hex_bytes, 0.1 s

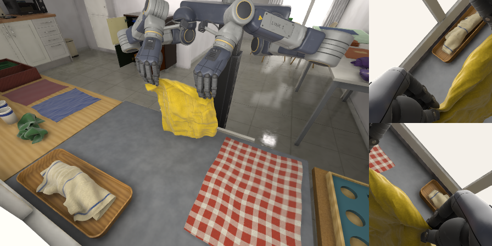R -100 272 564, 0 100 0, -19 0 -98, 0, tips 15 41 126, 20 53 126, 5 47 126, -13 47 121, -27 49 110. L 63 271 481, 0 100 0, 68 0 73, 0, tips 14 -40 125, 20 -52 126, 4 -51 127, -13 -47 122, -28 -49 109. Base. Camera 1364, 1 64 77, 100 -1 0

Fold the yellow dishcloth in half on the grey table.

800800800800800800FFF800800800800800800800800800800800800800800800800800800800800800FFF800800800800800800800800800800800800800800800800800800
